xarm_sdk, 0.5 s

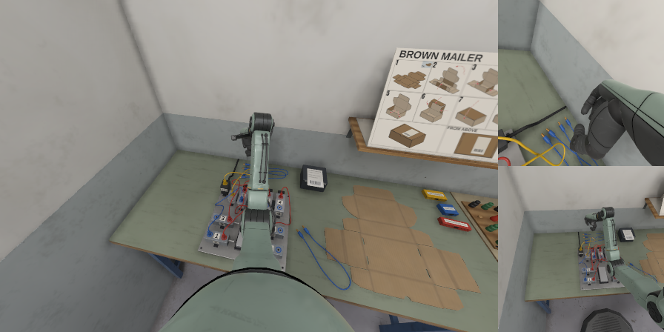R 760 97 185, 0 3 -100, 94 35 1, 13, tips 22 34 129, 23 79 130, 8 53 89, -14 48 80. Base. Head 7 46. Camera 110 9 755, 69 8 -72, 11 -99 0
arm.set_servo_cartesian([760.0, 96.7, 185.3, 179.4, -1.5, 110.4])
arm.set_gripper_position(95)
arm.move_thumb(22.1, 33.8, 129.0)
arm.move_index(23.2, 78.9, 130.3)
arm.move_middle(8.1, 52.6, 89.5)
arm.move_ring(-13.7, 48.0, 79.7)
base.move(0.0, 0.0, 0.0)
head.move(6.6, 45.9)

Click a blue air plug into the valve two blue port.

arm.set_servo_cartesian([751.2, 109.2, 115.1, 180.0, -4.0, 103.6])
arm.set_gripper_position(93)
arm.move_thumb(22.2, 33.5, 129.2)
arm.move_index(22.8, 79.2, 130.3)
arm.move_middle(8.1, 52.6, 89.1)
arm.move_ring(-13.8, 48.0, 79.8)
base.move(0.1, 0.0, 0.0)
